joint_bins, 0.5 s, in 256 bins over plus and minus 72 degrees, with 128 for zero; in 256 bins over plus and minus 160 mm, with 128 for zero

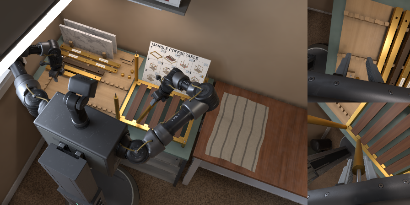R joints 111 29 -126 109 -45 25 -73, 466 -160 325, -21 30 -93, 86 -39 -32, 25. L joints 87 64 -114 106 -72 -14 47, 415 493 190, -2 15 -99, 100 10 0, 38. Torso joints 869. Base. Camera -343 -457 1849, 46 17 -87, 44 -90 5

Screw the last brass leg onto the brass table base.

137 149 130 140 100 119 71 0 128 129 128 128 128 127 127 89 127 128 128 128
